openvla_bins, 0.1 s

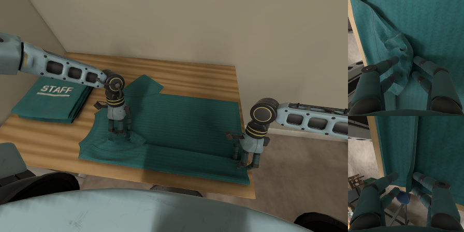R 258 173 523, -6 86 51, 12 -50 86, 27, tips 19 -22 131, 19 21 131, -19 22 131, -19 -22 131. L -222 59 594, -5 80 60, 13 -59 80, 28, tips 19 22 131, 19 -22 131, -19 -22 131, -19 22 131. Base. Head 8 58. Camera 1365, 0 -53 -85

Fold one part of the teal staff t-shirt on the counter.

128 125 129 131 129 128 69 128 128 128 128 128 128 128 128 128 128 128 128 129 125 130 132 129 127 69 128 128 128 128 128 128 128 128 128 128 128 128 128 128 128 128 128
